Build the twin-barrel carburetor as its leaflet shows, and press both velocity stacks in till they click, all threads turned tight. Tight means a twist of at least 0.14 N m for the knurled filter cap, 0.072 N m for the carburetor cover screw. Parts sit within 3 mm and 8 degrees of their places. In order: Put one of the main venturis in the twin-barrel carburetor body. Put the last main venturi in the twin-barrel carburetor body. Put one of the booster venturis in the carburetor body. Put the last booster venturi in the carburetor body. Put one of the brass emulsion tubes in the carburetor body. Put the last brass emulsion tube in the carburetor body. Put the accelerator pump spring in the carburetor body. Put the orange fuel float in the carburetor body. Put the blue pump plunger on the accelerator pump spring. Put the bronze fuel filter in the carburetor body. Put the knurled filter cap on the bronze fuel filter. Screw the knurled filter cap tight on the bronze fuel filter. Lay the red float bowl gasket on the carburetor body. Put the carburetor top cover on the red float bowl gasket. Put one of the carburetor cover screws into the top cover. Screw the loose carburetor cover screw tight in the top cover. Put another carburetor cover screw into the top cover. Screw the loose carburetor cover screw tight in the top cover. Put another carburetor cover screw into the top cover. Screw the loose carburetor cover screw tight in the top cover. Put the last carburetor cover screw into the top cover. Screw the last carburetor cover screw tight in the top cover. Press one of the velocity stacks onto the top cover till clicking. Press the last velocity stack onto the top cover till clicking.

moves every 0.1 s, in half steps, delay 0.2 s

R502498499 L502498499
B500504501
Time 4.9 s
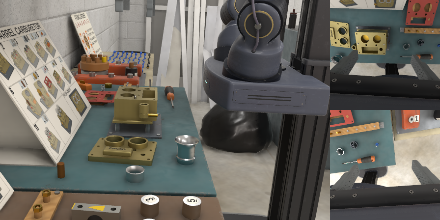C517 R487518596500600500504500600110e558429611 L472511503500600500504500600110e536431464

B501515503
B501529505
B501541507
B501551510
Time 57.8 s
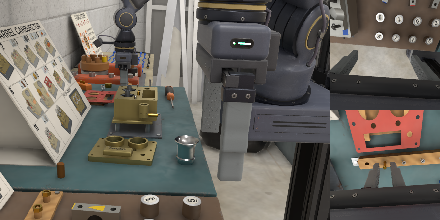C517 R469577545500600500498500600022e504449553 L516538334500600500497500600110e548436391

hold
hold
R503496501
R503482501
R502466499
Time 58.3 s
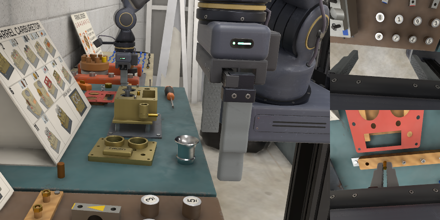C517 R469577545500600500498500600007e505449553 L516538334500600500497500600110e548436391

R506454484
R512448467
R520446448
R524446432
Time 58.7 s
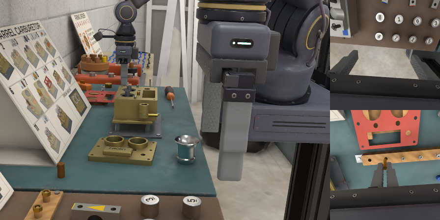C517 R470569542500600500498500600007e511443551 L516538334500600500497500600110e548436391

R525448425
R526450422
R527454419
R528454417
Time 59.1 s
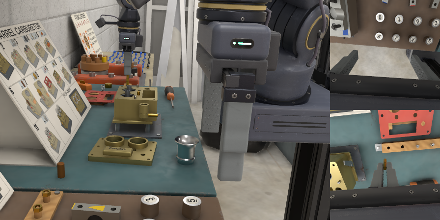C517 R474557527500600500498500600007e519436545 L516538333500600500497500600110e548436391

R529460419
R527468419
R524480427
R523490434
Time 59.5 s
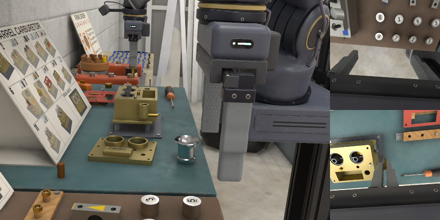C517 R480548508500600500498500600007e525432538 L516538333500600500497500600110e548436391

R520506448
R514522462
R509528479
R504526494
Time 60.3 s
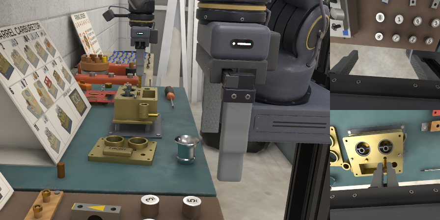C517 R485553493500600500498500600007e521434529 L516538333500600500497500600110e548436391

R501504502
R501508502
R501508502
R501506502
R502504504
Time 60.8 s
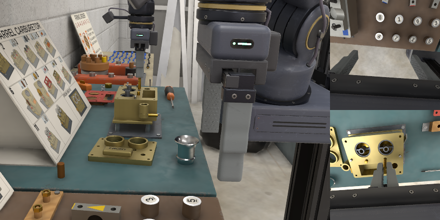C517 R485554493500600500498500600007e520435528 L516538333500600500497500600110e548436391

R502504504
hold
hold
hold
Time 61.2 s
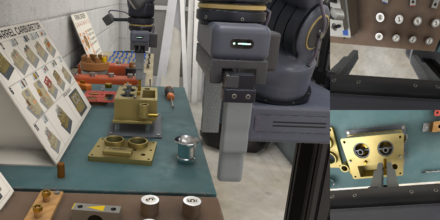C517 R485555493500600500498500600007e519435528 L516538333500600500497500600110e548436391

R503508501
R503520501
R501524502
R501524502
R501522502
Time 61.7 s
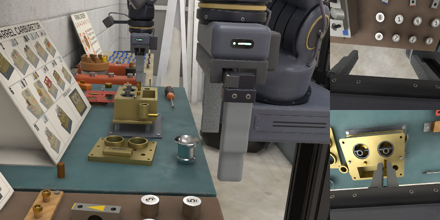C517 R485558493500600500498500600007e517437526 L516538333500600500497500600110e548436391

R503518503
R503510503
R503502501
hold
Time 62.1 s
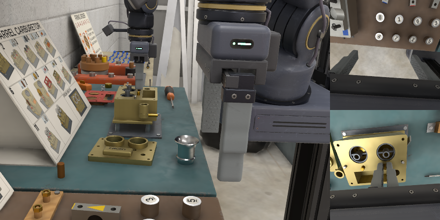C517 R485563493500600500498500600007e515438524 L516538333500600500497500600110e548436391

hold
R501498502500500500514
hold
hold
hold
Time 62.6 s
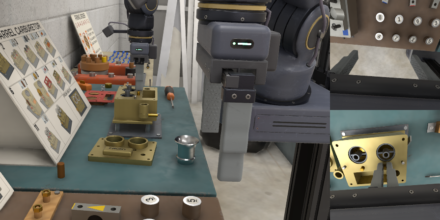C517 R485563493500600500498500600007e515438524 L516538333500600500497500600110e548436391

hold
hold
R502490504
R500472506
R492466523
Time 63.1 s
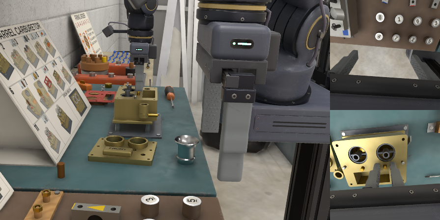C517 R485562493500600500498500600021e515438524 L516538333500600500497500600110e548436391

R479476550
R470492573
R464502584
R463508587
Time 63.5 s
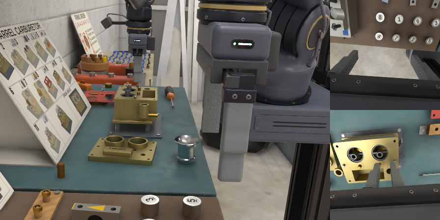C517 R482557500500600500498500600021e517436533 L516538333500600500497500600110e548436391

R461512590
R462516591
R461516590
R463518587
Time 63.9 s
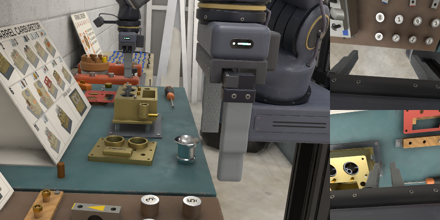C517 R473559520501600500498500600021e514439543 L516538333500600500497500600110e548436391

R463520587
R461522590e481528547
R463522589
R461522590
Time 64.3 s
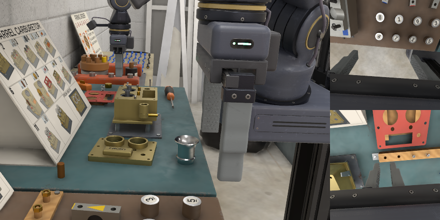C517 R464564539501600500498500600021e510444553 L516538333500600500497500600110e548436391

R463522587
R465522584
R469522576
R469522567
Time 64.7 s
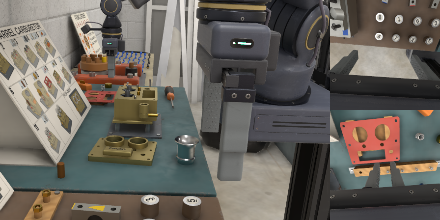C517 R455569558501600500498500600021e506452562 L516538334500600500497500600110e548436391

R474520558501500502500
R479518550
R484516539
R489512526
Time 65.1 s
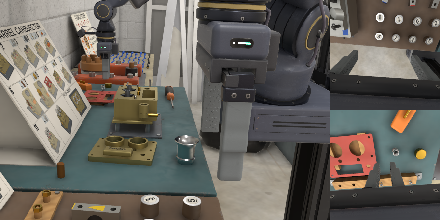C517 R449574573500600500498500600021e502459568 L516538334500600500497500600110e548436391

R498506510
hold
hold
hold
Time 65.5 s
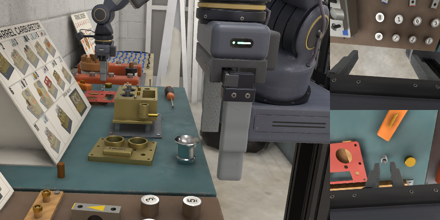C517 R447576577500600500498500600021e501461569 L516538334500600500497500600110e548436391

hold
R498518501500500500508
R496534500
R498536501
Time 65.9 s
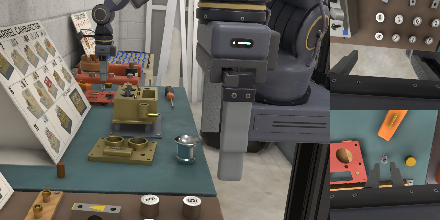C517 R447577577500600500498500600021e500462569 L516538334500600500497500600110e548436391

R501528502
R503516501
hold
R502498499
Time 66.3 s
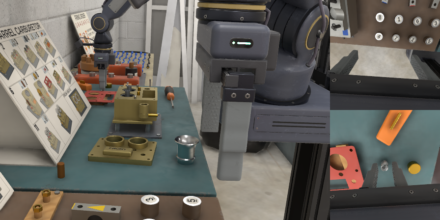C517 R446584577500600500498500600029e498467569 L516538334500600500497500600110e548436391

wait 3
R503498501498500501496
hold
hold
R500500500
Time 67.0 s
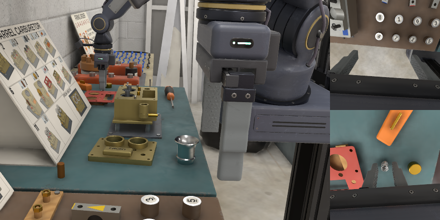C517 R446584577500600500498500600029e498466570 L516538334500600500497500600110e548436391

R500500500500500500496
hold
R502498499501500502496
hold
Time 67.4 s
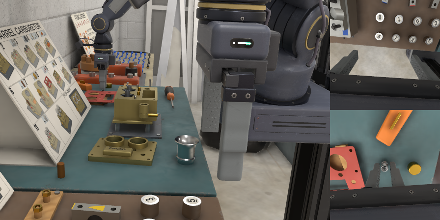C517 R446584577500600499498501600020e498467570 L516538334500600500497500600110e548436391

R503498501500500500496
hold
R502500499500500500496
R502500499
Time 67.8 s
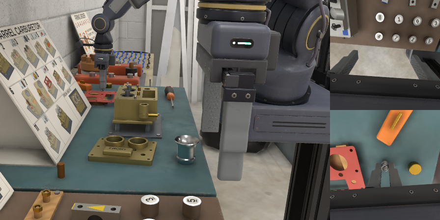C517 R446584577500600500498500600015e498466570 L516538334500600500497500600110e548436391

R505492496
R510480487
R517472473
R527470456
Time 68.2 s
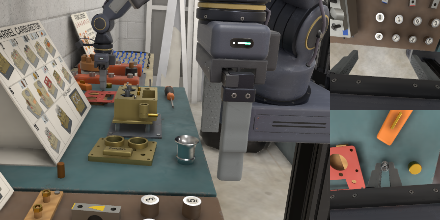C517 R447583576500600500498500600015e499464569 L516538334500600500497500600110e548436391

R536466440
R544464428
R547462420
R547464420
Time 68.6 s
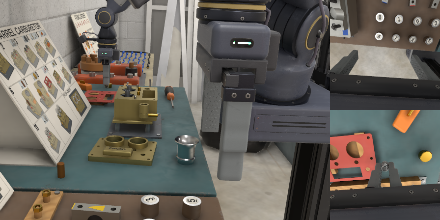C517 R453576565499600500498500600015e503454562 L516538334500600500497500600110e548436391

R550466417499500498500
R551468418
R550466417
R548468417
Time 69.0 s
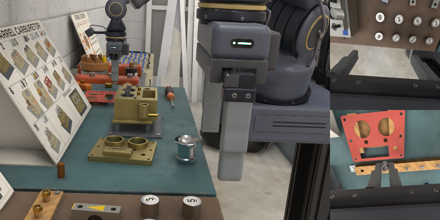C517 R463568546500600500498500600015e510445553 L516538334500600500497500600110e548436391

R548470417
R550470417
R550472417
R549476419
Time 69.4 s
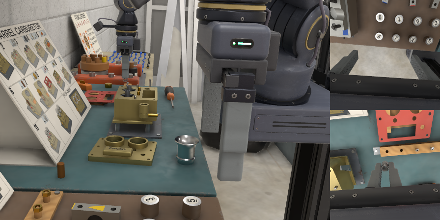C517 R474561528500600500498500600015e517438544 L516538334500600500497500600110e548436391

R547480424
R543484430
R536490440
R531496450
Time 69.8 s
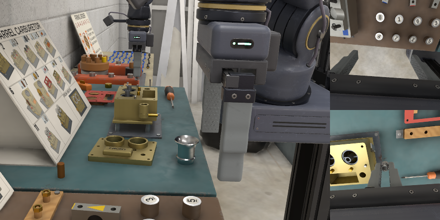C517 R484556510500600500498500600015e522434536 L516538333500600500497500600110e548436391

R524506464
R517516478
R509516490
hold
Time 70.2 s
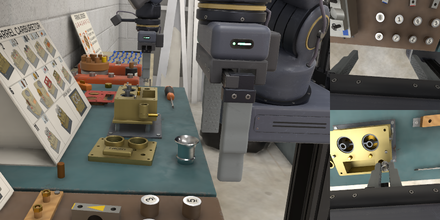C517 R490557500500600500498500600015e522434530 L516538333500600500497500600110e548436391

hold
hold
R501504502
R498506501
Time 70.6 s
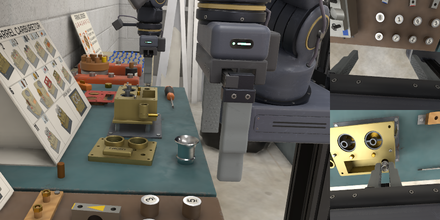C517 R490558499500600500498500600015e521434530 L516538334500600500497500600110e548436391

R499504503
hold
hold
hold
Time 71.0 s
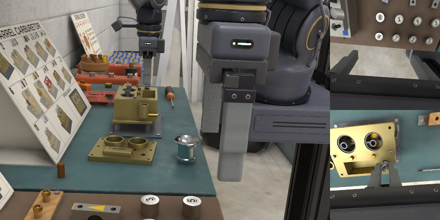C517 R490559499500600500498500600015e520435529 L516538333500600500497500600110e548436391

R503500501
R503502501
R503504501
R501504502
R501504502
